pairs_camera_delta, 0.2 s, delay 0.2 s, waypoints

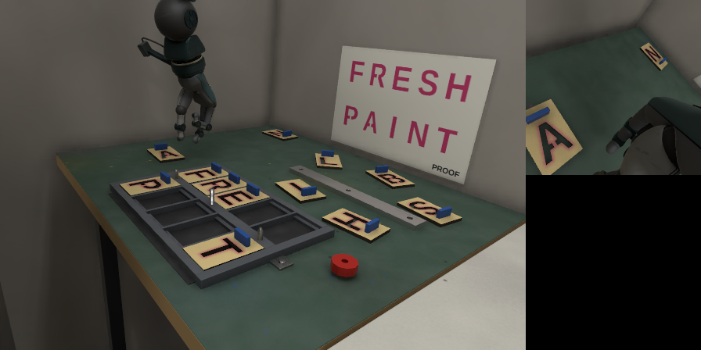R -157 -84 815, -28 95 15, 60 5 80, 14, tips 15 26 125, 15 68 126, 6 43 74. Base. Camera 285, 5 -93 -36

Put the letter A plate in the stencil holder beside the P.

position x=-54 y=-11 z=+48 rotation rx=+9.3 ry=-23.5 rz=-25.7 grip=+1 thumb thumb_x=+0 thumb_y=+0 thumb_z=+0 index index_x=+0 index_y=-1 index_z=+0 middle middle_x=+0 middle_y=+0 middle_z=+0 | base forward=+0 left=+0 turn_left=+0.0
